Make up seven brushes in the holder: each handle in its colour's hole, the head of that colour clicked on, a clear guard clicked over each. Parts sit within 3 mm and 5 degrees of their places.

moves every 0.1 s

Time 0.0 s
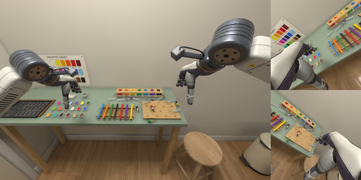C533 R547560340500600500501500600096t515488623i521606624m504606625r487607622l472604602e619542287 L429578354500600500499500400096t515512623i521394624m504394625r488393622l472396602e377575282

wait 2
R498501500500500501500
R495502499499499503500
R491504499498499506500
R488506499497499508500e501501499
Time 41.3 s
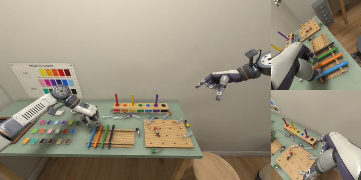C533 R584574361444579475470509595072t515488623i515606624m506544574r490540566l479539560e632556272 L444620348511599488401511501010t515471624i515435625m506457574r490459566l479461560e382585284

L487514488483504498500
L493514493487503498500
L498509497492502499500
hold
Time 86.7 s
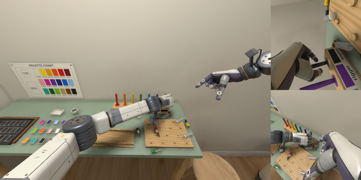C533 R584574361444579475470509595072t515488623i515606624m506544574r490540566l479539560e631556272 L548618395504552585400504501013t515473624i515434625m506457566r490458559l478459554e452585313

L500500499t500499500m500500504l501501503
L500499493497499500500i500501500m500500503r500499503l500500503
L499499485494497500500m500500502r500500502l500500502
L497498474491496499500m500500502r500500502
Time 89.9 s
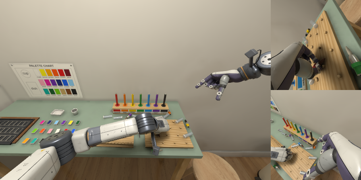C533 R584574361444579475470509595072t515488623i515606624m506544574r490540566l479539560e632556272 L530632351489589545403501474003t515466624i515440626m506456574r490460566l479461559e432598307

L498502501499499500500t501489497i502512496m500500497r500500497l500500497
L497495502498498499500t502485495i503515494
L495487503497497497500m501500497r500500497
L492479505496495492500t501488496i502513496m501500497r500500497l501499498
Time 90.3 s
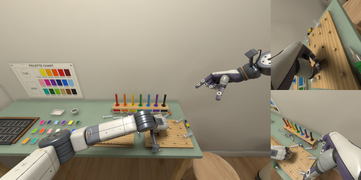C533 R584574361444579475470509595072t515488623i515606624m506544574r490540566l479539560e632556272 L529629351490590542404503471000t515464624i516441625m506456571r490460563l479461556e432598307

L488477507494492488500t501492498i501508498m500500497l501499498
L485477509492490486500t501494498i501507498m500500497r500500497l501499498
L483479511492490486500i501507498m500500497r500500497l500500498
L482481511492490486500m500500497r500499498l500500498
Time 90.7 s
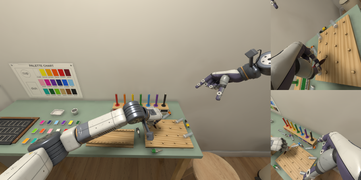C533 R584574361444579475470509595072t515488623i515606624m506544574r490540566l479539560e632556272 L523620355504595532411518457002t515465624i516441626m507456567r490460559l479460553e425598305

L480482512492490486500l500499498
L479483512492490486500
L479484512492490485500r500499499
L479485513492490485500
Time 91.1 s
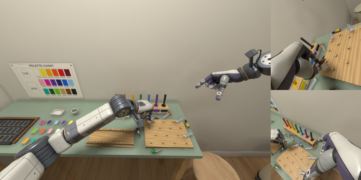C533 R584574361444579475470509595072t515488623i515606624m506544574r490540566l479539560e632556272 L515613359520596522424529442002t515465624i516441626m506456566r490458558l479459552e417600302

L479486513492490486500e483502492
L478487514492490486500
L479487514492490486500
L478488514492490486500
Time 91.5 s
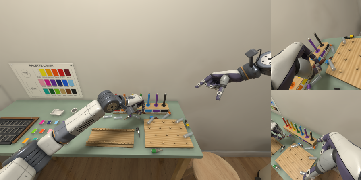C533 R584574361444579475470509595072t515488623i515606624m506544574r490540566l479539560e632556272 L507607365536592515440536429002t515465624i516441626m506456565r490458558l479459552e411601298

L478488513493490486500
L478490513493490486500
L478490514492490486500
L477490514492490486500
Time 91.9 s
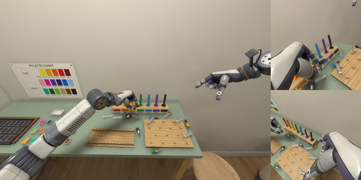C533 R584574361444579475470509595072t515488623i515606624m506544574r490540566l479539560e632556272 L498602370553584512458537417002t515465624i516441626m506456565r490458558l479459552e406604294

L478490514492490485500
L478491514492489485500
L478491515492490486500
L477492515492490486500
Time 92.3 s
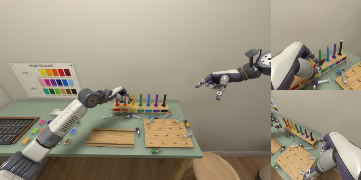C533 R584574361444579475470509595072t515488623i515606624m506544574r490540566l479539560e632556272 L491599375566574511476535409002t515465624i516441626m506456565r490458558l479459552e404606290

L478492515493490486500
L478493515492490486500
L478493516492490486500
L479494516492489485500
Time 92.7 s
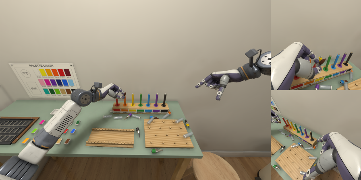C533 R584574361444579475470509595072t515488623i515606624m506544574r490540566l479539560e632556272 L481594382579559515499526403002t515465624i516441626m506456565r490458558l479459552e403608288

L479495516492489485500
L480496516493490486500
L480495517493490486500
L481498518492490486500
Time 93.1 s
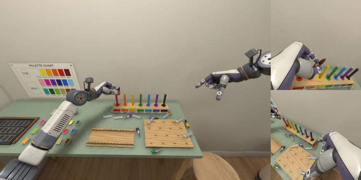C533 R584574361444579475470509595072t515488623i515606624m506544574r490540566l479539560e632556272 L473592390587544521517513402002t515465624i516441626m506456565r490458558l479459552e404610287

L483500520492490486500
L488503518493491488500
L492504515495493490500
L496503509497496495500
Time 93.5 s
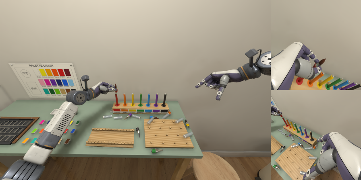C533 R584574361444579475470509595072t515488623i515606624m506544574r490540566l479539560e631556272 L468593397591531528529501404002t515465624i516441626m506456565r490458558l479459552e407612287

L499501503
hold
L501500499500500500500t502493499
hold
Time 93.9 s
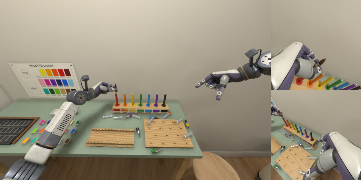C533 R584574361444579475470509595072t515488623i515606624m506544574r490540566l479539560e632556272 L468593397591531528530500404002t515465624i516441626m506456565r490458558l479459552e408612288

L500501500499500501500
L500502501497500504500
L499503501496500504500
L500504500
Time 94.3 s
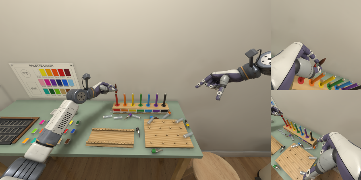C533 R584574361444579475470509595072t515488623i515606624m506544574r490540566l479539560e631556272 L468594397589536527530497405002t516465625i516441626m506456565r490458558l479459552e407610289

L500506500500500501500
L501506499503500502500
L500505499503500502500
Lt500492497
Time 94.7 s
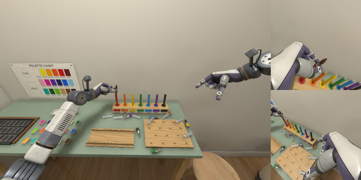C533 R584574361444579475470509595072t515488623i515606624m506544574r490540566l479539560e631556272 L468595397589536528530501405002t517465625i516441626m506456565r490458558l479459552e407611288

Lt500490497i501509497m500499498r499499499
L500503501500500500500t500489496i501510496
Lt499488496i501512496r500499499l500500499
Lt500486495i502513495m500500499
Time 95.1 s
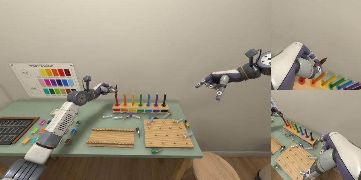C533 R584574361444579475470509595072t515488623i515606624m506544574r490540566l479539560e631556272 L468595397589536528530502405001t517464624i516442625m507455564r490457557l478458551e407611288

L499503500500500499500t499484494i502515494
L498502500500500492500r500500499
L496502501500500485500i503516494
L497503501501500488500
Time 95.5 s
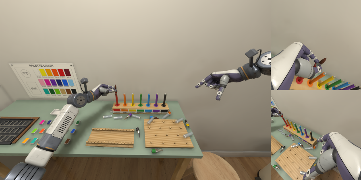C533 R584574361444579475470509595072t515488623i515606624m506544574r490540566l479539560e632556272 L467595397593524528530498405001t516464624i516442625m507455563r490457556l478459551e408613286

L499505500503500496500t500487495i502513495e499504495
L500508499505500501500t500492497i501508497m500500499
L500511499506500502500t499490497i501510497
L500511500t499488496i502512496
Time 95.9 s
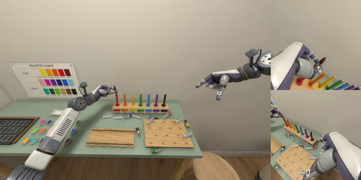C533 R584574361444579475470509595072t515488623i515606624m506544574r490540566l479539560e631556273 L467597397593522530530505405001t517464624i516441625m507455562r490457556l478459551e408615285

Lt498486495i502513495
Lt497485495i502515494
Li502516494
hold
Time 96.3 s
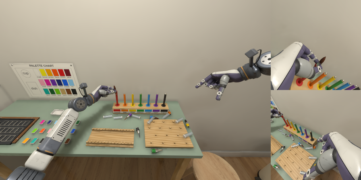C533 R584574361444579475470509595072t515488623i515606624m506544574r490540566l479539560e631556273 L467597397593521530530506405000t518464624i516442625m507455562r490457556l478459551e408616284

hold
L502503501496501504500
L503499501493500507500
L503496502492500509500
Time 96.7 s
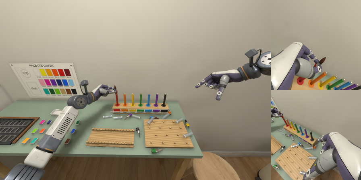C533 R584574361444579475470509595072t515488623i515606624m506544574r490540566l479539560e632556272 L468596397591528529529502404001t517464624i516442625m507455562r490457556l478459551e407614285

L502494502493500508500
L501496501496500505500t497487495i502514495
L500500500501499503500t498492497i502509497
L500507499504499502500t499494498i502507498m500500501
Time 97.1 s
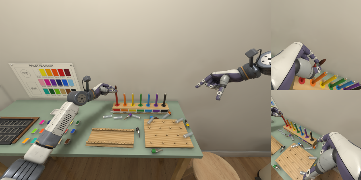C533 R584574361444579475470509595072t515488623i515606624m506544574r490540566l479539560e631556272 L468596397589535528530501405001t514464624i516441625m507455562r490457556l478459551e407611288

L500510499506500502500
Lt499492498i501508498
L500508500501500501500t498491497i501510497
Lt498489496i501512496
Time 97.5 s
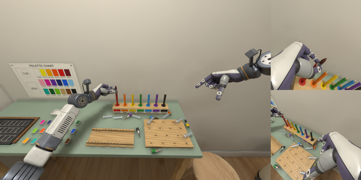C533 R584574361444579475470509595072t515488623i515606624m506544574r490540566l479539560e631556273 L468597397589534530530507405001t516464624i517441626m507455563r490457556l478459551e407613287

Lt498487496i501513495
L500507501499500501500t498486495i501515494
Lt499484495i502516494
hold
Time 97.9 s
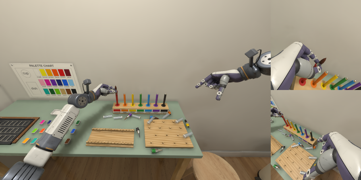C533 R584574361444579475470509595072t515488623i515606624m506544574r490540566l479539560e631556273 L468597397589535530530507405001t516464624i517442625m507455563r490457556l478459551e407613287

L500511502501500501500
L499515504505500502500t498485494i501516494
L499518505506500503500
L499519506504500503500
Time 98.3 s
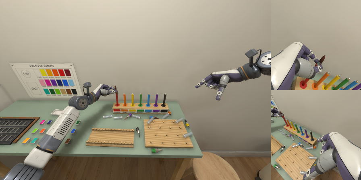C533 R584573361444579475470508595072t515488623i515606624m506544574r490540566l479539560e631556273 L467598399588533533530515406000t520463624i516442625m507455563r490457556l478459551e407614286

L500519507502500503500t497485495
L501518506
L501516506
L501515506
